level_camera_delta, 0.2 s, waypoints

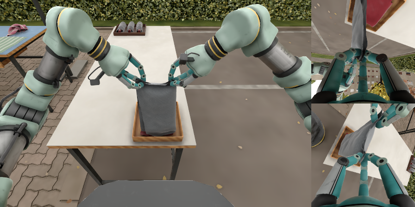R 63 299 407, -58 78 21, 0 -26 97, 0, tips 0 -8 148, 5 6 148, -5 6 148. L -53 300 408, 59 78 20, -70 37 62, 0, tips 0 5 148, 11 -6 146, -5 -4 148. Base. Head 0 45. Camera 1422, 0 71 70, 100 0 0

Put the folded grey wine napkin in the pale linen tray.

R500506514502501500510t500518490i482487486m518486486 L500506514500502500509t500484491i482510489m521513485 B500499500 E500500
